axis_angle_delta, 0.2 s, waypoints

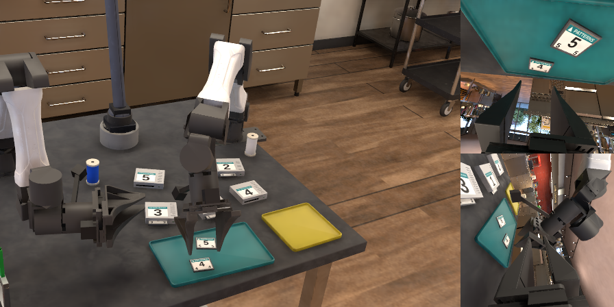R 441 -101 125, 25 97 2, -1 -1 100, 24. L 531 6 51, 60 -8 -79, 13 99 0, 56. Camera 1404 -461 857, -75 43 -51, 44 89 11

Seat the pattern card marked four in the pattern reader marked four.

right position: 0.0 0.0 0.0; rotation: 0.02 0.80 -0.60 0.1
left position: 0.4 -0.3 -1.2; rotation: -0.48 -0.88 -0.07 0.7
